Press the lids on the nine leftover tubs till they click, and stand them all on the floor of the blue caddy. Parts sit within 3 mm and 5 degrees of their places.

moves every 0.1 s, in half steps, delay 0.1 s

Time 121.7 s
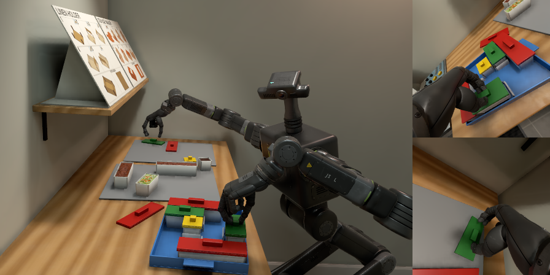C515 R442616690500600500403500526052t515513624i524580625m506580625r490540566l479539560e537593706 L527610462500600500600500493011t515465624i523439625m507440625r490457556l478458551e623590445

L502512499
L502504499
hold
hold
R504508500500498500500t500503500i500497500m500497500 Lt500484495i500506498m499509496
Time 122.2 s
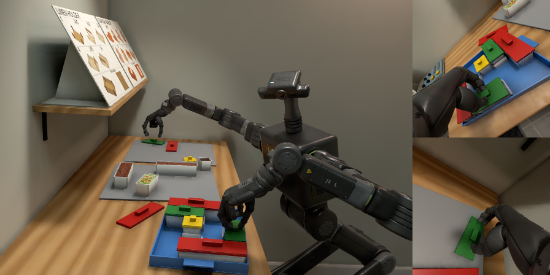C515 R442616690500600500403500526052t515513624i524580625m506580625r490540566l479539560e537593706 L528613462499600500600501493011t514465624i523439625m507440625r490457556l478458551e624591445

R506518499t500505500i500495500m500495500 L502496499t500495499i500502500m500503499
R504524500t500505500i500495500m500495500 Lt500501500i500499500m500499500
R503520501t500505500i500495500m500495500 L500492500t500501500i499498500m500499500
R503512501t500504500i500495500m500495500 L499474503t500501500m500498500
Rt500504500i500495500m500495500 L494456506t500501500i500497500m500498500
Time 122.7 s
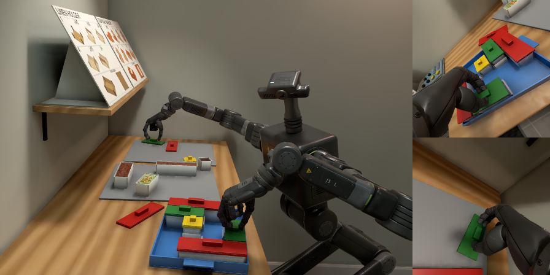C515 R442621690500600500403500525042t515518625i524575625m506575625r490540566l479539560e538594706 L527612462500600500600500493015t515468625i523438625m507438626r490457556l478458551e624591445

Rt500504500i500495500m500495500 L471452517500506500500t500506499i500494500m500495500r500501501l500501501
Rt500505500i500495500m500495500 L444464531500512500500t500511499i500489500m500490499r500501502l500501504
Rt500505500i500495500m500495500 L422480544500516500500i500492500r500502506l500501503e414468496
Rt499500500i500494500m500495500 L411492550500516500500i501496500r500501504l501501505e409468503
Rt500506499i500498499m500498499r500500499 L406496553500518500500m500498500l501501504e405470508
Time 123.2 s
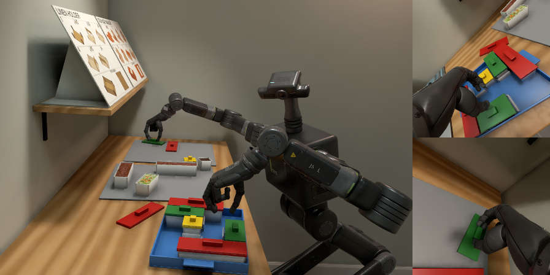C515 R442621690500600500403500525030t515523625i524568626m506568626r490540566l479539560e539594707 L517603468500600500599500486033t515477624i523428625m507429625r490459558l478460554e610585444

Rt501514496i499495498m500495497r500500497l500500498 L408498552500518500500r500500502l501501504
Rt502523494i499493498m500493497l500500497 L406500553500518500500
R502494499i499491498m500492497r500500497 L405498552501518502500r500500502
R502482499i499490497m500490496r500500497l501500497 L407498551499518503500r500500502l500500501
R504468500r500500497 L407498551499518503500r500500502
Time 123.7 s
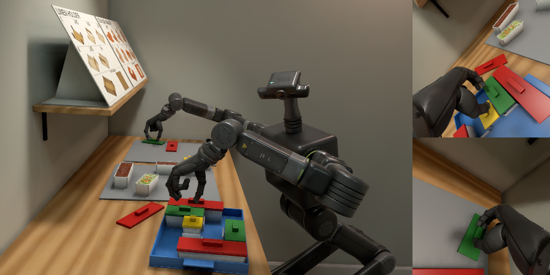C515 R442621690500600500403500525027t515525624i524567626m506567625r490540563l479539557e539594707 L492603481501600500596499470036t514479624i524428625m507428625r490459563l479461559e584579449

R504460500r500500497l501501498 L410506551499518503500r500500502e408490545
R502462499r500500497l500500498 L413520549501516502500r500500502e415496548
R501474497 L422542544501514502500
Rm499490497r500501497l500500498 L434560534498512501500
R503496498 L453562523498510501500
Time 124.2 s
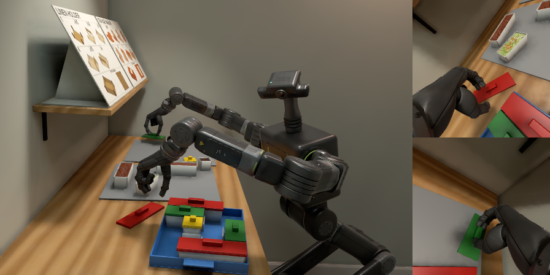C515 R442614690500600500403500525027t515525624i524567625m507567625r490540559l479539554e537593706 L468608495501600501590500456036t514479624i524428625m507428625r490459566l479461560e561579460

L470548516
Rt502520494r499501499l500501499 L486526508501504502500
hold
hold
Rr500501499l500501499
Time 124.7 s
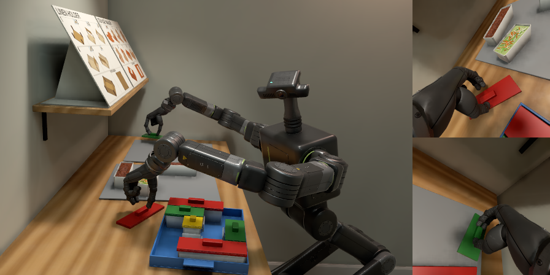C515 R442614690500600500403500525027t515525624i524567625m506567625r490541557l479540552e537593706 L461618498501600500587499451036t514479624i524428625m507428625r490459566l479461560e554584464

L503500498t501498500i500503500m500502500
L503510498t501496500i500505500m500504500
L502520496i500505500
L501522497499498503500t500497500i500505500m500504500
L502520499t500497500i500505500m500504500
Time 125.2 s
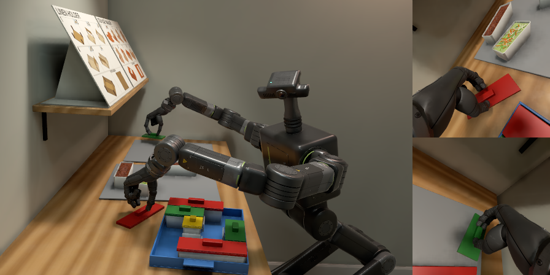C515 R442614690500600500403500525027t515525624i524567625m506567625r490542556l478541551e537593706 L461621498500600500587500451029t515475624i524432625m507431625r490459566l479461560e555585464

L503512498500500500500i500505500m500504500
Lt500497500i500505500m500504500
Lt500497500i500505500m500504500
Lt500497500i500505500m500504500
Lt500497501i500506500m500504501
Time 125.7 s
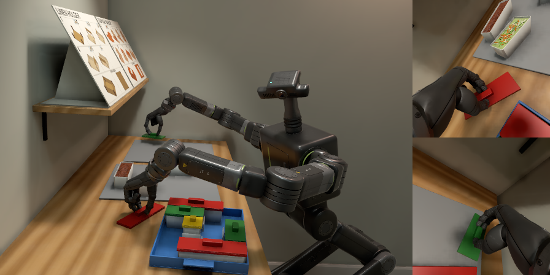C515 R442614690500600500403500525027t515525624i524567625m506567625r490542556l478541551e537593706 L461624498500600500588500452018t515472624i524440626m507437625r490459566l479461560e555587463

Lt500497501i500506500m500504501
Lt500501500i500501499m500505500
Li499500499m500506499
Lm500506499
L503494501t500492498i499504499m499502499
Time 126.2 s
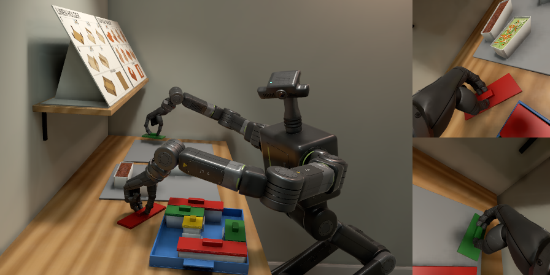C515 R442614690500600500403500525027t515525624i524567625m506567625r490542556l478541551e537593706 L461623498500600500588500452015t515473625i524443625m507444626r490459566l479461560e555587464

L504476502t501483496i499507498m499503498r500500498l500500498
L504452507501502502500t502476493i498510497m499506496r500500497l501500497
L506426522501508502500i498511496m499509495e490462515
L510416541500514500500m499510495r500500497l501499497
L515424568500522500500r500500497
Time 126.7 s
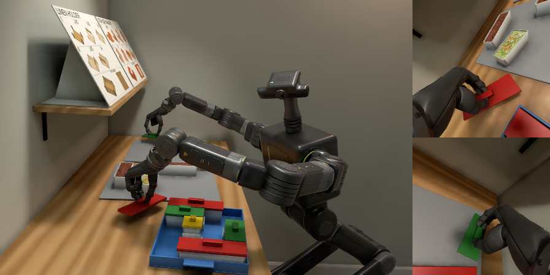C515 R442614690500600500403500525027t515525624i524567625m506567625r490542556l478541551e537593706 L461613501499600500586501448011t515469624i524444626m506443625r490459563l479461557e554583465

L520450588500528500500l500500498
L521472602500532500500r500500497l500500498
L521488606500534500500e469492535
L522496608500536500500r500499497l500499498e467494538
L525496608500536500500e465498542
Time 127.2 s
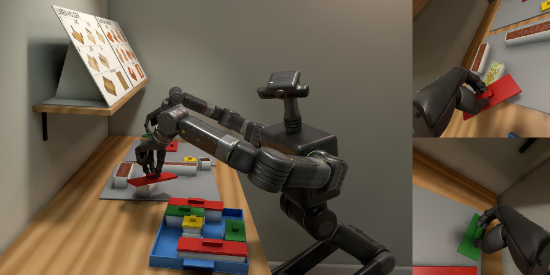C515 R442614690500600500403500525027t515525624i524567625m506567625r490542556l478541551e537593706 L466604525500600500569500428011t515469624i524444626m505443625r491460559l479460553e548577472

L524494607500534500500e463500548
Rt503520494r500501500l500501500 L523498605502534499500i497512495r499499498l500499499e462500553
L521498606502534499500
L522498608500536500500
L523496610501536502500
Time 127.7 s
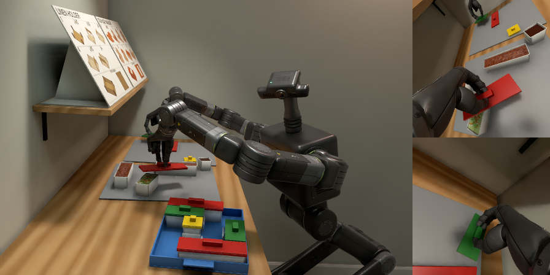C515 R442614690500600500403500525027t516525624i524567625m506567625r490543556l478542551e537593706 L471603553500600500544500410011t515469624i524444625m505444625r490458556l478458552e539577484

L523496605503534501500
L522496603502534499500e470500578
L523498601500532500500e475486583
L520496584501526502500e484478570
L516496562501520502500e490478557
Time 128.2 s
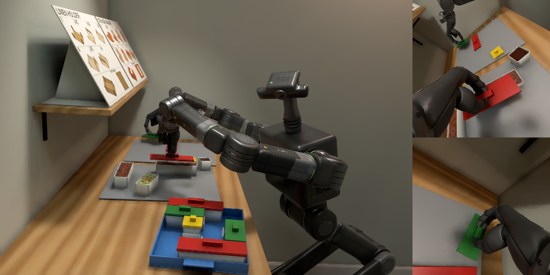C515 R442614690500600500403500525027t516525624i524567625m506567625r490543556l478542551e537593706 L476603581500600500514500401011t515469624i523444625m505444625r490458556l478458551e531576503

L508496530e494488534
L505498509500504500500e499496514
hold
L503498498
R503496501 L503498501
